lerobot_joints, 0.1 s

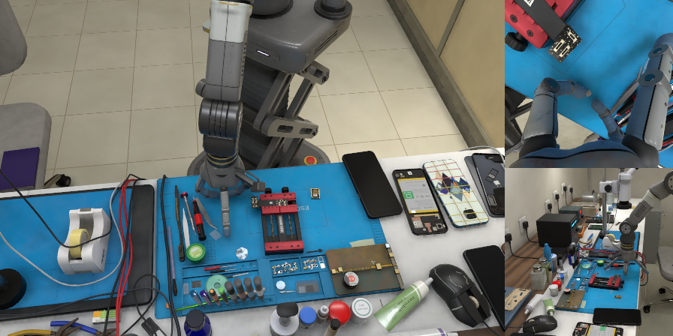R joints -28 62 82 -2 34 75, 424 210 758, 4 0 -100, 71 -71 3, 15, tips 0 -14 111, 96 0 109, 0 14 111, -96 0 109. Torso joints 217. Camera 779 556 1507, -48 -36 -80, -62 79 1
{"j1.pos": -28.0, "j2.pos": 62.2, "j3.pos": 81.8, "j4.pos": -2.2, "j5.pos": 33.7, "j6.pos": 74.7, "grip.pos": 12, "thumb_x.pos": 0.0, "thumb_y.pos": -14.1, "thumb_z.pos": 110.6, "index_x.pos": 96.3, "index_y.pos": 0.0, "index_z.pos": 108.5, "middle_x.pos": 0.0, "middle_y.pos": 14.1, "middle_z.pos": 111.3, "ring_x.pos": -95.9, "ring_y.pos": 0.0, "ring_z.pos": 108.6, "t1.pos": 217.2}

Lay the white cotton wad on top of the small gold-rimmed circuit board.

{"j1.pos": -28.0, "j2.pos": 63.3, "j3.pos": 81.3, "j4.pos": -2.2, "j5.pos": 33.1, "j6.pos": 74.8, "grip.pos": 12, "thumb_x.pos": 0.0, "thumb_y.pos": -14.6, "thumb_z.pos": 110.9, "index_x.pos": 96.6, "index_y.pos": 0.0, "index_z.pos": 108.4, "middle_x.pos": 0.0, "middle_y.pos": 14.3, "middle_z.pos": 110.7, "ring_x.pos": -96.2, "ring_y.pos": 0.0, "ring_z.pos": 108.4, "t1.pos": 217.2}
